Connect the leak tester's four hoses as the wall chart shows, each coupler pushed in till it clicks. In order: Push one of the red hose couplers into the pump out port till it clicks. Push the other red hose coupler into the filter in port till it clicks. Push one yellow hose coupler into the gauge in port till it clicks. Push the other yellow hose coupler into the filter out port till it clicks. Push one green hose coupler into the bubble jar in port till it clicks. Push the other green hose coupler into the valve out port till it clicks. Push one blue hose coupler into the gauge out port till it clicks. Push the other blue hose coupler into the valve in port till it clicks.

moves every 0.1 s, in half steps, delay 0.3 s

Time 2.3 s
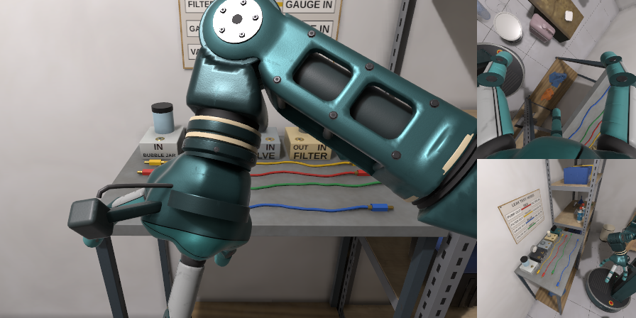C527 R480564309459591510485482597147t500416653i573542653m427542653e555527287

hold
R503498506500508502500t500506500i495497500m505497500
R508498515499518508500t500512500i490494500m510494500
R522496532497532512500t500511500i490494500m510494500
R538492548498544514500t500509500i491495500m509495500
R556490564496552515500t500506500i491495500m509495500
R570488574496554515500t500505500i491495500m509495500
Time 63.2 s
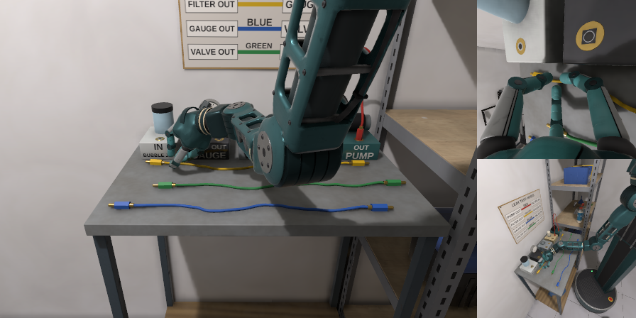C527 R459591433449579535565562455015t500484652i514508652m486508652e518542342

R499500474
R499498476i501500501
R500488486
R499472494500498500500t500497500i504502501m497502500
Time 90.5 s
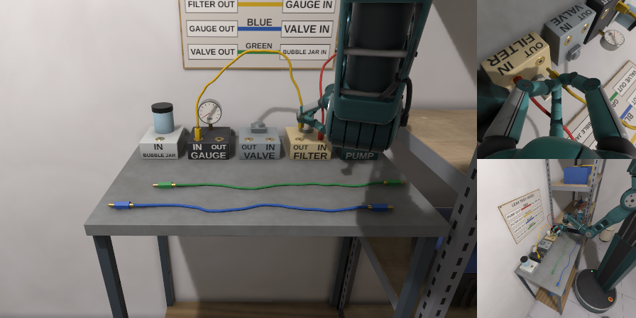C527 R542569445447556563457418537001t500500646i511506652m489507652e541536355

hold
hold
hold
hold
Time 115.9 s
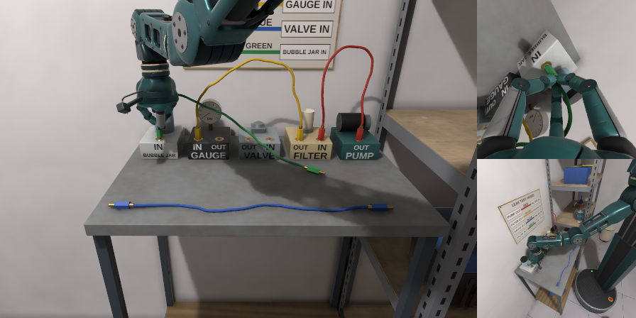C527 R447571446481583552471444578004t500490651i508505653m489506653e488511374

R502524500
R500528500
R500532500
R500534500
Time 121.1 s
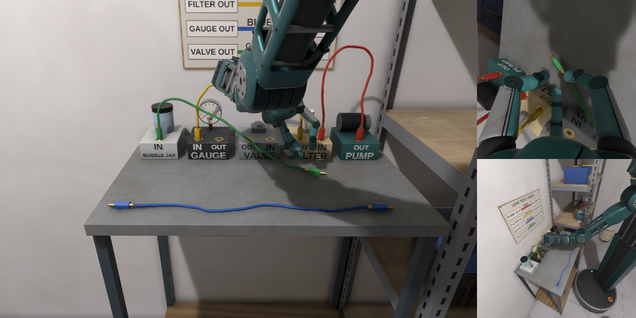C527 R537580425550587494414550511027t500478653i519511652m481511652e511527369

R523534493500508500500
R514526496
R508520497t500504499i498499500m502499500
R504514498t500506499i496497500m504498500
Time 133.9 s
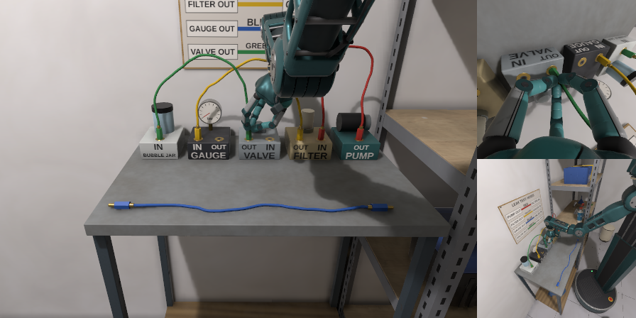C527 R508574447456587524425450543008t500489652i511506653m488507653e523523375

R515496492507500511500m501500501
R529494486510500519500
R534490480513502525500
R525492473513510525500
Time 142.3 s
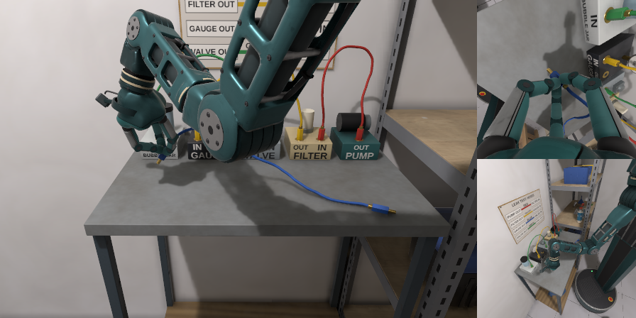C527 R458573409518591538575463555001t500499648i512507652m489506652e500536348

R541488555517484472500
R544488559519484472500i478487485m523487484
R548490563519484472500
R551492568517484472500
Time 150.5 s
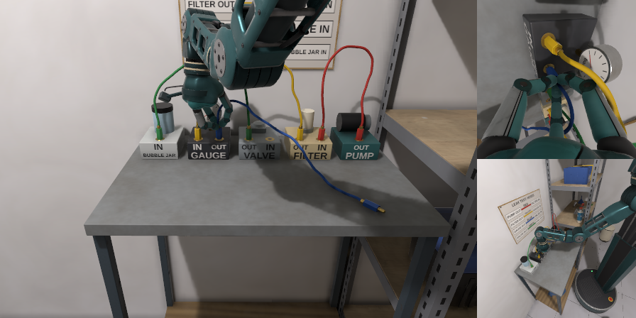C527 R485573446524586544543449575003t500492651i508505653m489506653e502520374

hold
hold
Rt500499501i488493494m511494495
Rt500500501i487493493m512493494
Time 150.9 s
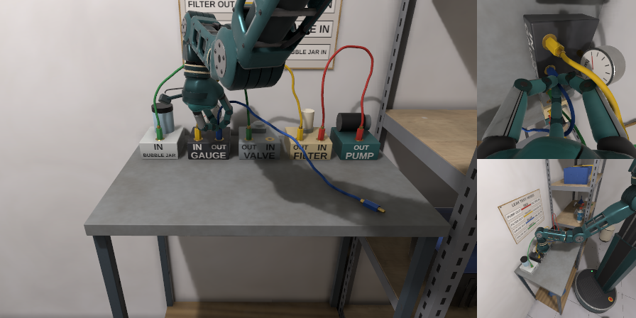C527 R484574446524586545543449575002t500495649i509505653m489507653e502520373

Rt500501500i486492492m513492493
Rt500502499i485491491m514492492
R504522503
R504512503t500497501i491495494m509495494
R504500503t500488503i502501498m500500498
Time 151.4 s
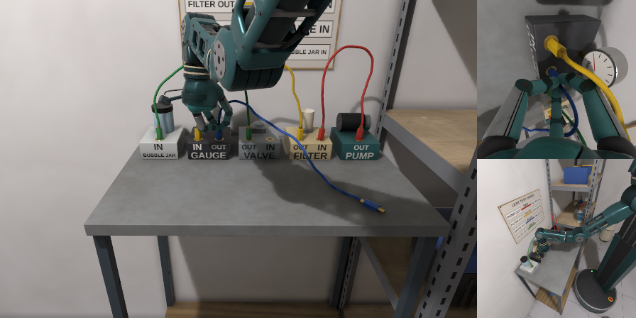C527 R484574446524586545543449575001t500496648i509505653m489507653e502520373

R504492503t500483504i509505499m493504499
R502486502t500483504i510506500m492505500
R502486500t500491502i510506501m492505501
R500492496i508504501m496502501
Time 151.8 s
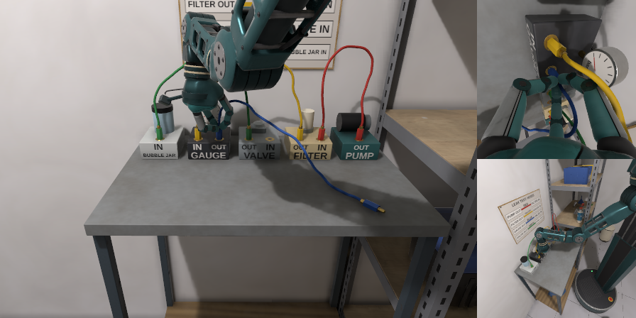C527 R485574446525587543543450575007t500490650i511506652m488507652e502520373

R495494493506500497500i505503500
R490494487511500495500
R485494476519500490500
R479490464524500485500
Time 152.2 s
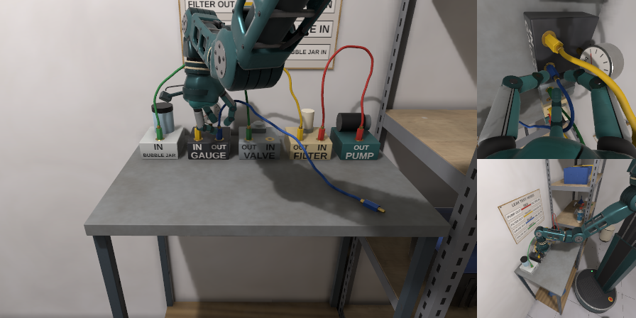C527 R485572446525586544543450575030t500477653i521512653m480511652e503520373

R484488456522498485500i499500500
R497490458518494484500
R516506468520490479500i498499501
R534524478523488473500i498499500
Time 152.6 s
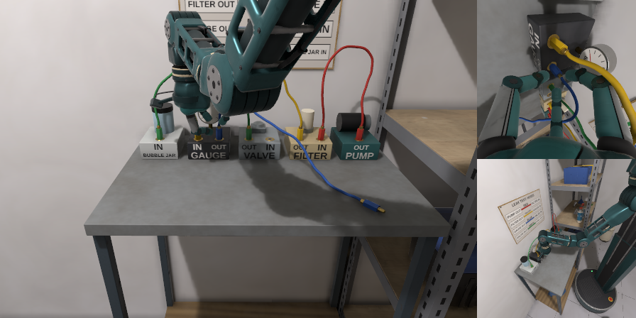C527 R482570441532577555538436567031t500477653i522513652m480511653e501527365

R537530487527488471500i498499500
R532526494527488473500i498499500
R521516491522490479500
R510508487514494486500
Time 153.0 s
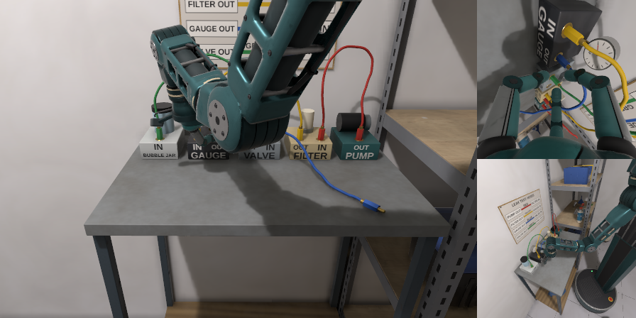C527 R486571435538562569522422559030t500477653i521512653m480511653e502535353

R503502490509498493500
hold
hold
hold
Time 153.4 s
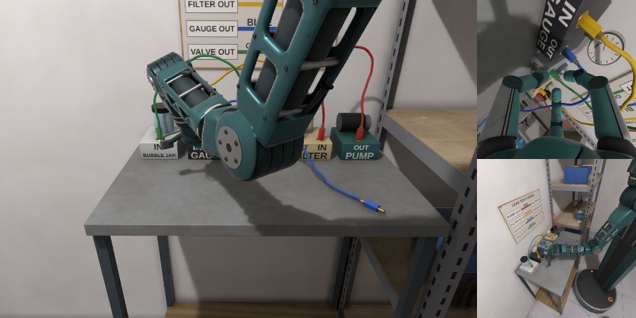C527 R490574433541546579507412548028t500477653i519511653m480511653e506540344

R500496500
R500484500e500484500
R500466500e500466500
R500452500e500456500
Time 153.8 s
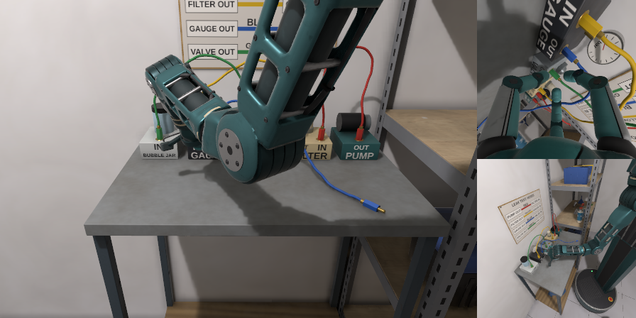C527 R490574433542545579507412547028t500477653i519511653m480511653e506540343

R502448500e500456500
R500450500e500456500
R500456500e500456500
R500464500e500458500
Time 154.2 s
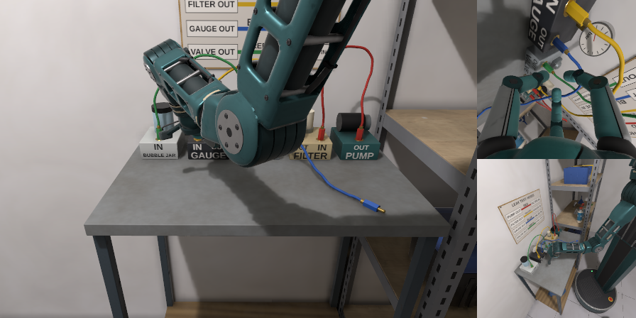C527 R490566433542545579507412547028t500477653i519511653m480511653e506535343

R500478500e502464498
hold
hold
hold
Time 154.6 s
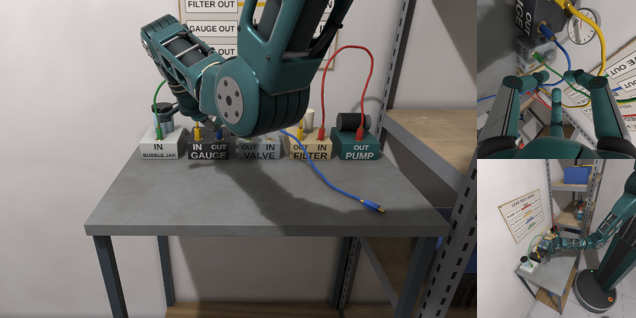C527 R490557433542545579507412547028t500477653i519511653m480511653e506525343

hold
R500498500
R511502495496494499500
R536510483489486495500
R569520469483474492500
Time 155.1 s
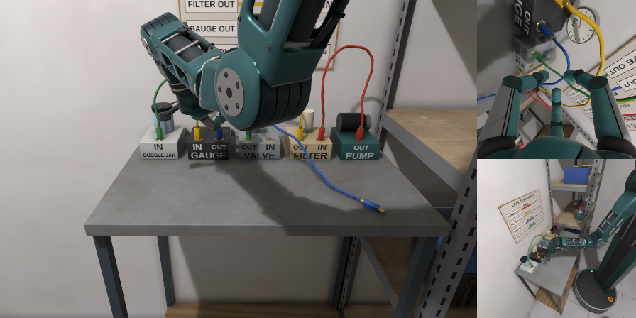C527 R490557433542545579507412547028t500477653i519511653m480511653e506523343

R598530460478464489500
R613536452474458487500
R615536450472454483500
R611536450472454481500
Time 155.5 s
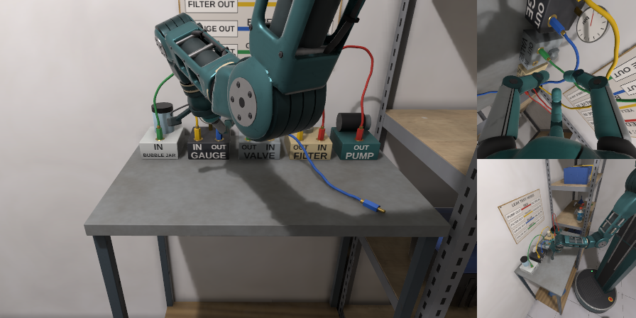C527 R497559430535550579499415553028t500477653i519511653m480511653e512526338

R607536453471456479500
R599534456473456479500
R595530456473456477500
R589526457471458475500
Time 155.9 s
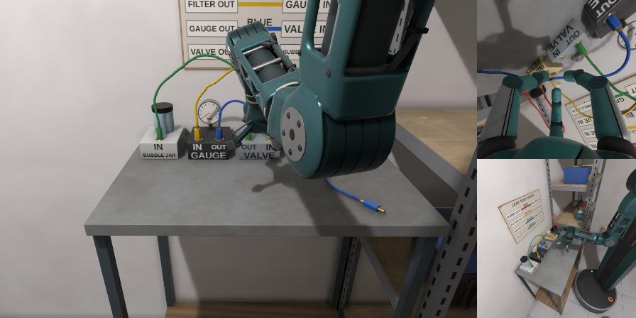C527 R521567419515563576471429564028t500477653i519511653m480511653e524530324

R584524459471460475500
R576522462469462474500
R566518464468464470500
R559514469466466468500
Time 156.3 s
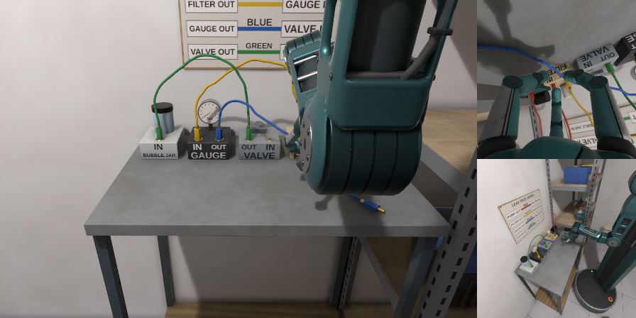C527 R541574409502576565441449562028t500477653i519511653m480511653e526530317

R551510470464468468500
R539506473464472466500
R529504474461478464500
R517502478459484465500
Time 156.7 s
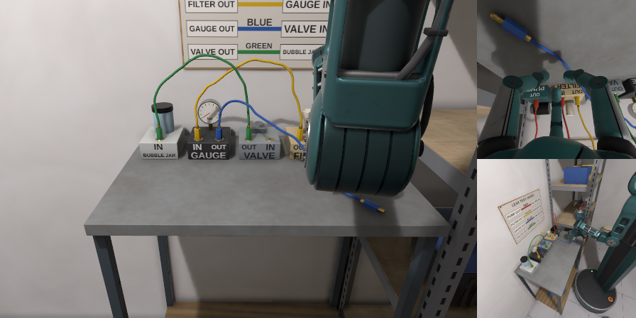C527 R555578400504589546417477551028t500477653i519511653m480511653e526530318

R506500481457490465500
R494498487457496465500
R487498492456504467500
R483500496460508471500
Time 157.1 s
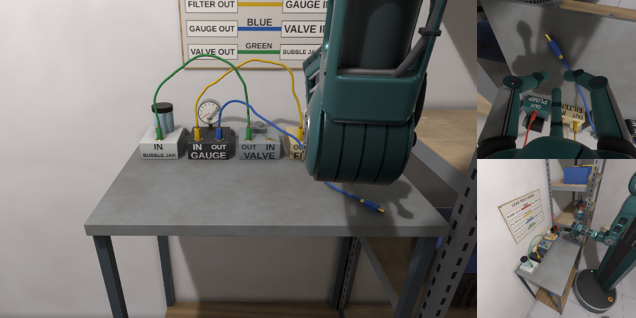C527 R563579394520596521408511538028t500477653i519511653m480511653e527530323

R486506498471510479500
R490508497482508488500
R496506499491504495500
hold
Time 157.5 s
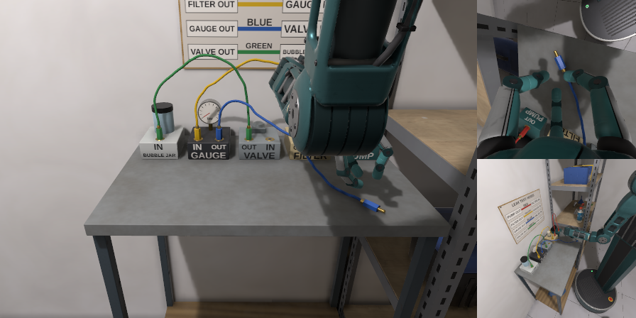C527 R561579391543590492415543530028t500477653i519511653m480511653e525528335

hold
hold
R512518497500510502500
R523534493500522500500
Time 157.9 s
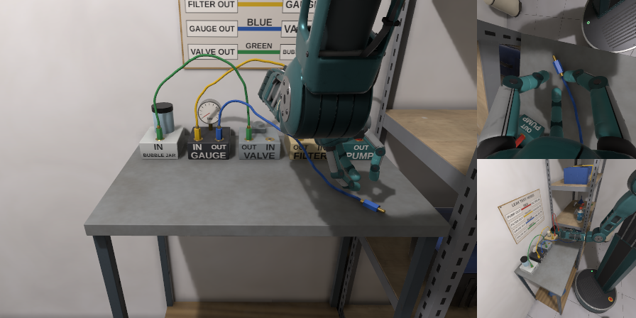C527 R560580390548586483419551529028t500477653i519511653m480511653e524526341

R525540493500526500500
R520534496500522500500
R514528496500514500500
R507520495t500504500i497498500m503498500
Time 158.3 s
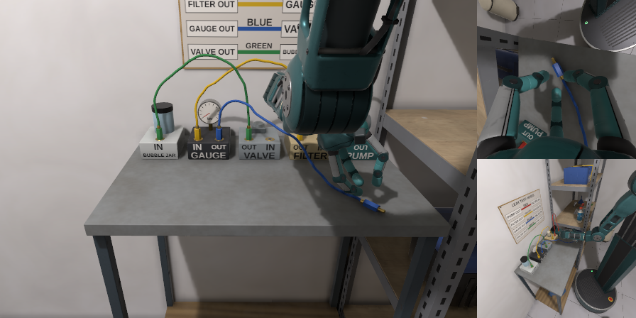C527 R562584389546586479421550535028t500477653i519511653m480511653e525525344

R503512496t500506500i495497500m505497500
R502506498t500506500
Rt500506500i495497500m505497500
R500502502t500506500i495497500m505497500
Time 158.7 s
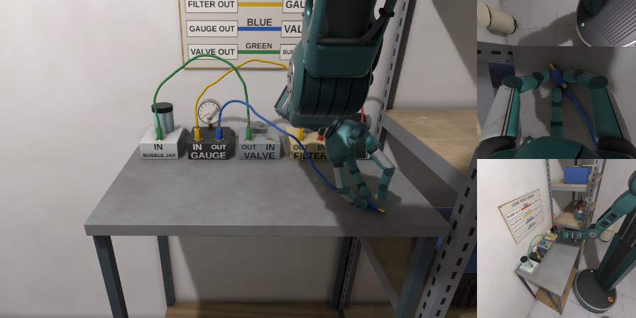C527 R566590388543586474425550544027t500478653i519511653m481511653e526522350

R500502502t500506500i495497500m505497500
R500504500t500506499i499500499m500500499
Rt500506500
Rt500502500i497498499m502499499
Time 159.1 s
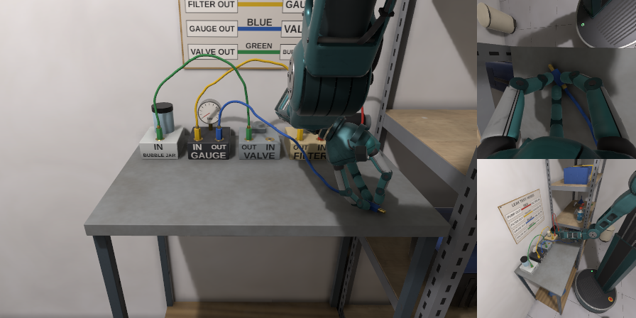C527 R566591388543586474425550544014t500486653i514508653m486508653e527522351

Rt500506497i489494496m510494496
R500502500i489494495
R500498500
R500496500t500503498
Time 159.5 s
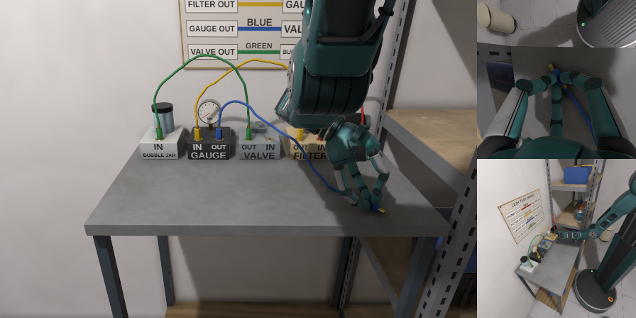C527 R566591388544586474426551544011t500490654i514508653m486508653e526522351

R500494500t500501499
R500492498t500502499i490494495m509495495
R500490498i489494494m510494494
R500490500t500503498i488493493m511494494
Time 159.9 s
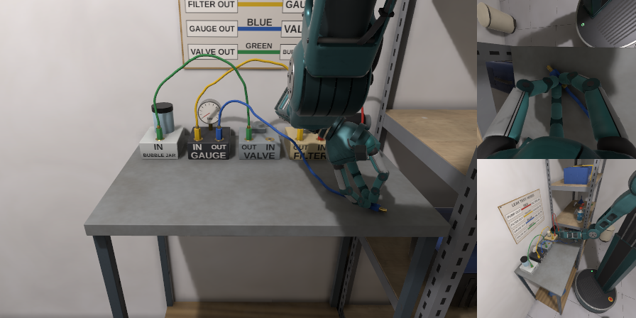C527 R566590388543586474425550544004t500495650i512507653m489507652e526523350

R500486500t500503498i487493493m512493493
R500482500t500504498i486492492m513492493
Rt500504498i485491491m514492492
R500496500t500504497i484491490m515491491
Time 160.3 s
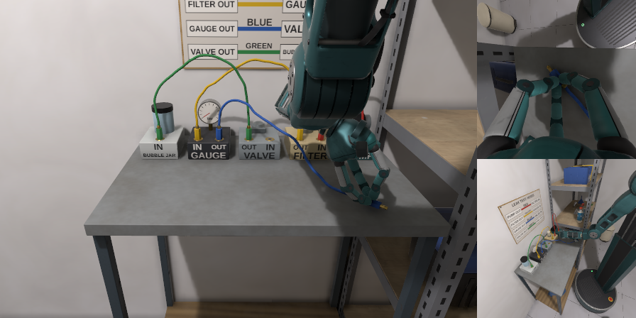C527 R566588388543586474425550544003t500496650i511507653m489507652e526523349

Rt500505497i483490489m516491490
Rt500505497i482490489m517490489
Rt500506497i481489488m518490489
Rt500506496i480488487m519489487
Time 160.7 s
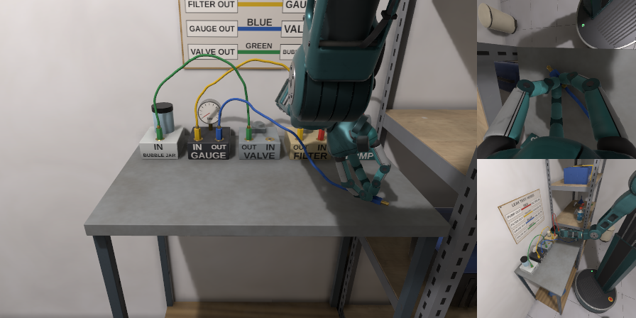C527 R566586388543586474425550544002t500498649i511507653m489507652e526523348

R500498500502500502500t500507496i479488486m520488487
R500492500505500505500t500507495i478487485m521488486
R500486500509498511500t500508495i477487484m522487485
R500484500518494516500i476486483m523487484
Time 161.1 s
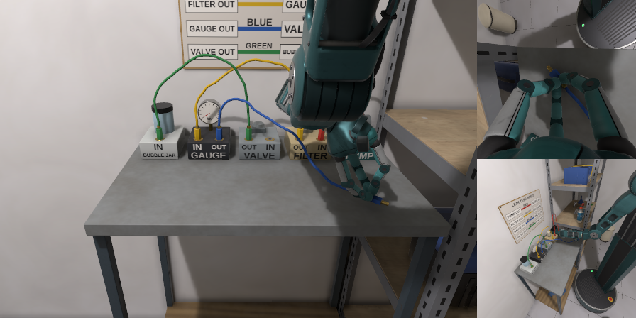C527 R566586388543586474425550544001t500499648i511507653m489506652e526523348

R498484500523494521500t500508495i475486482m524486483
R496484502525494525500
R495482505525494525500
R491480509523494525500
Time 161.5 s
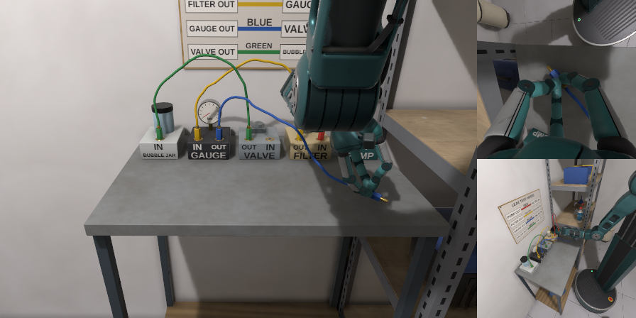C527 R565584389537591482421541546001t500500647i511507653m489506652e527526342

R488480516524496527500
R482480520524498527500
R479478523524498527500
R473478527524498529500
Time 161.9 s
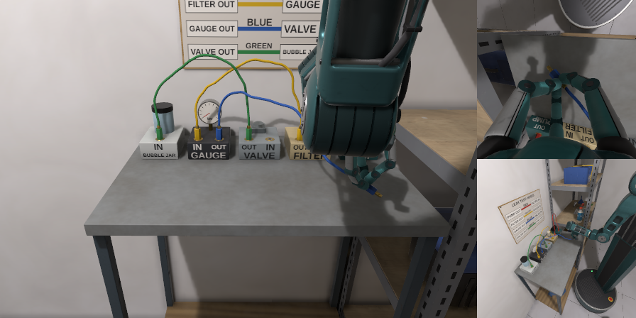C527 R564580390520598500414517547001t500501647i511507653m489506652e528528333

R470478534522500530500
R467478540522502530500
R461480545522502530500
R458480550522504528500
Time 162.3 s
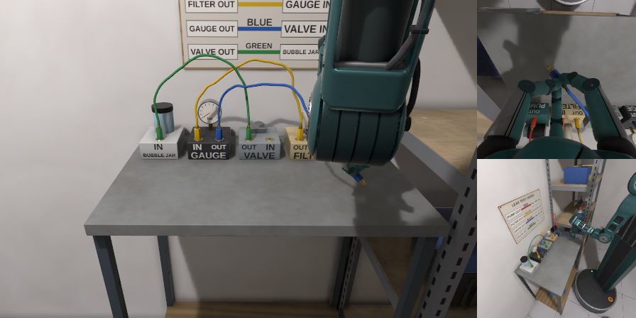C527 R559576396499598518412491547001t500501647i511507653m489506652e529529330

R454480556522506528500
R449482561522508530500
R446484565522508530500
R444484571522510530500
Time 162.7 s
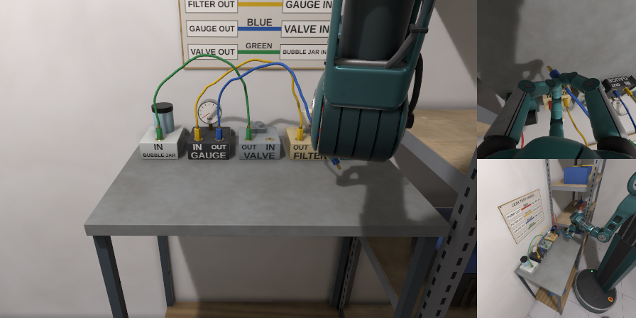C527 R550571405479592533418465545001t500501647i511507653m489506652e531528332

R443484576522512528500
R443488578520514528500
R445492577519516526500
R449500577521518524500
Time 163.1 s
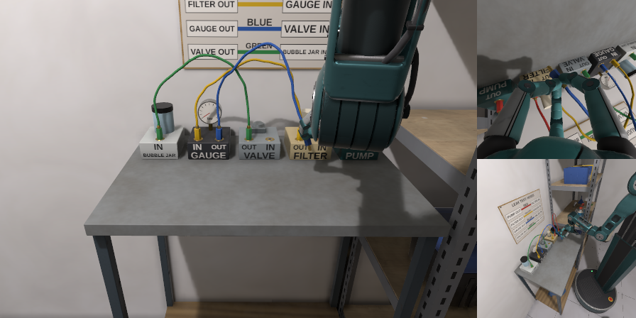C527 R538567420464580549430442542001t500501647i511507653m489506652e531527337

R454510570521518522500
R470522550516516516500
R483530528509512511500
R495522511505506505500
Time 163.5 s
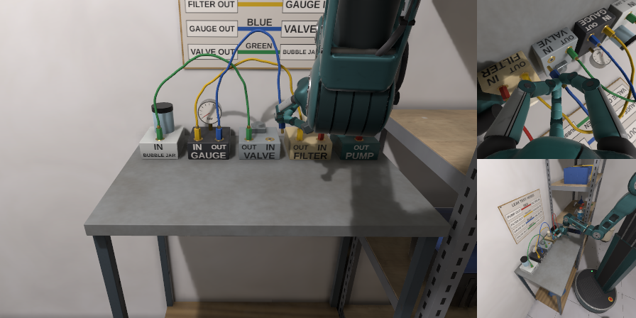C527 R526565437457564564447425540001t500501647i511507653m489506652e531525343

R498508502
hold
hold
R501508492500500498500
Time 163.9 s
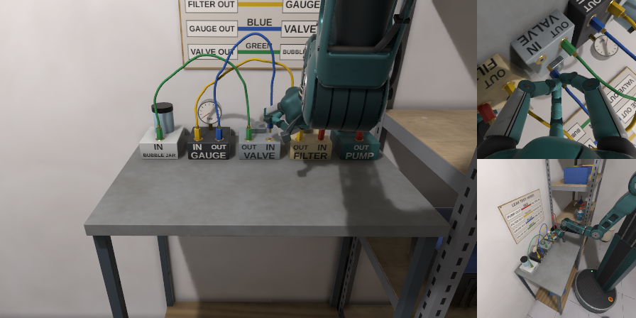C527 R522570445457554572458417537001t500501647i511507653m489506652e530525344

R503516488
R501518490
R500514498
R500510504
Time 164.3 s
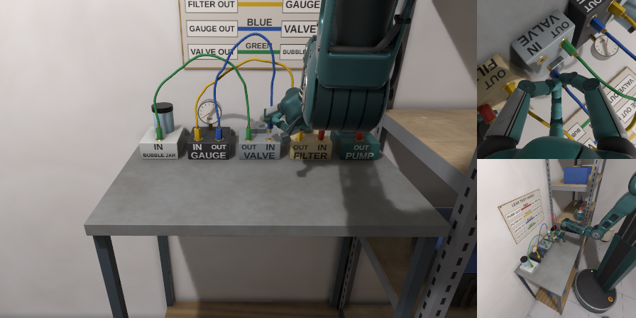C527 R522570444458554572458417537001t500501647i511507653m489506652e530525344

R501506506
R499504506
R499504506
R499502506
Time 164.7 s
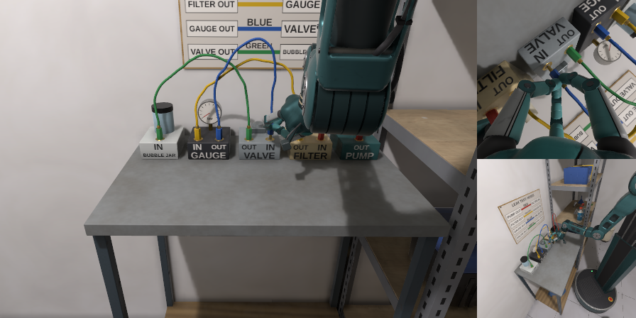C527 R522574443458554572457418537001t500501647i511507653m489506652e530525343

R499502504
R500504502
R500504500
R500504498
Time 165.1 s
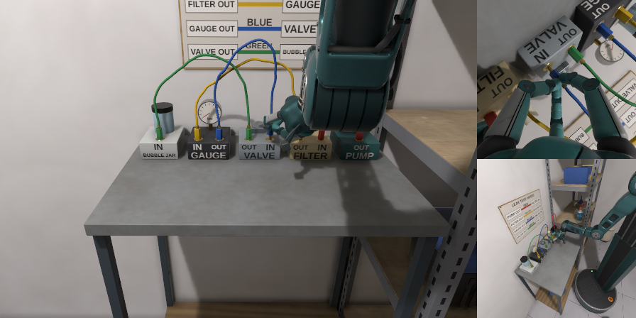C527 R522574445458554572457417537001t500501647i511507653m489506652e530525344

R500504498
R500504498
hold
hold
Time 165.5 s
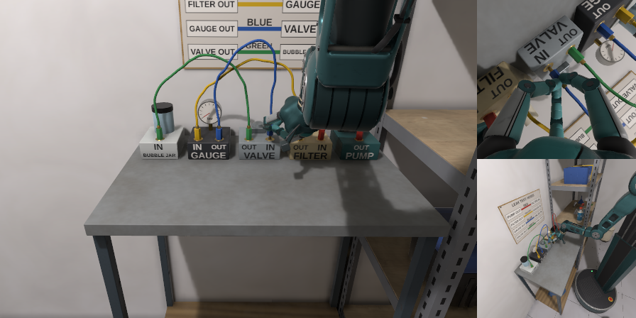C527 R522575445458554572457417537001t500501647i511507653m489506652e530525344

R500510500t500506496i477487484m522487484
R500516500t500504497i479488486m520488486
R500518498t500503498i481489487m519489488
R500518498t500502499i482489488m518490489
